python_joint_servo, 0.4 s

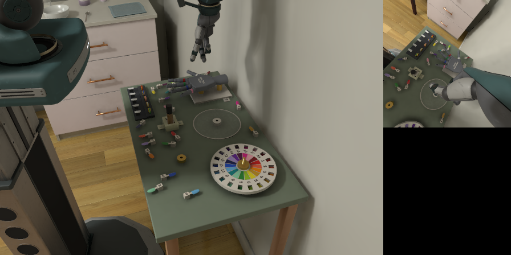R joints -32 41 102 37 -61, 466 232 1042, 4 -60 -80, -5 80 -60, 0, tips 56 46 116, 20 48 121, 6 33 82. Torso joints 824. Base. Camera 393 -664 1517, 2 77 -64, 100 -4 -2
arm.servo_j([-0.567, 0.722, 1.775, 0.642, -1.068])
arm.gripper.move(0.000)
arm.move_thumb(0.056, 0.046, 0.116)
arm.move_index(0.020, 0.048, 0.121)
arm.move_middle(0.006, 0.033, 0.082)
torso.move(0.824)
base.move(0.000, 0.000, 0.000)

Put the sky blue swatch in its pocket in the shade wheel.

arm.servo_j([-0.452, 0.734, 1.903, 0.501, -1.608])
arm.move_index(0.021, 0.048, 0.121)
